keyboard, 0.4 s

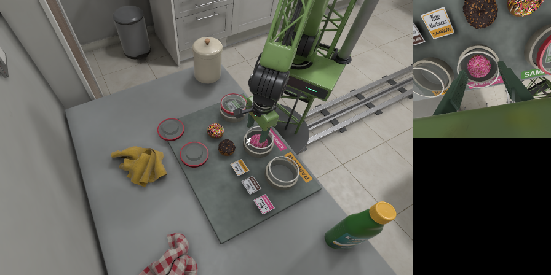R 171 748 545, 0 100 0, -46 0 89, 65. Camera 834, 0 82 57, 100 0 0

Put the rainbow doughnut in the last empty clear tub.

> a72 f3 w26 z5
